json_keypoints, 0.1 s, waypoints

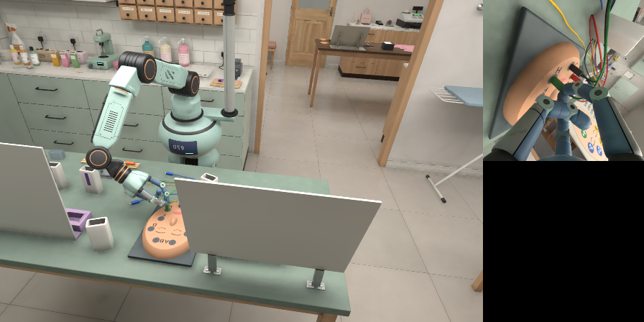R 578 89 74, 2 80 -60, 2 60 80, 14, tips 0 28 101, 8 3 143, -7 3 143. Base. Camera 1332 417 755, -84 -8 -54, -12 99 4
{"arm": {"points": [575.8, -7.0, 145.2, 577.9, 79.2, 60.1, 578.6, 99.3, 87.1], "thumb": [0.0, 28.5, 101.3], "index": [8.2, 2.6, 142.9], "middle": [-6.9, 2.7, 143.0]}, "base": [0.0, 0.0, 0.000]}

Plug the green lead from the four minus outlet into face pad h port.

{"arm": {"points": [575.0, -6.1, 145.1, 577.5, 84.4, 65.7, 577.8, 96.3, 81.8], "thumb": [0.0, 28.3, 101.8], "index": [-2.4, 2.6, 138.6], "middle": [3.6, 0.1, 137.3]}, "base": [0.0, -0.2, 0.000]}
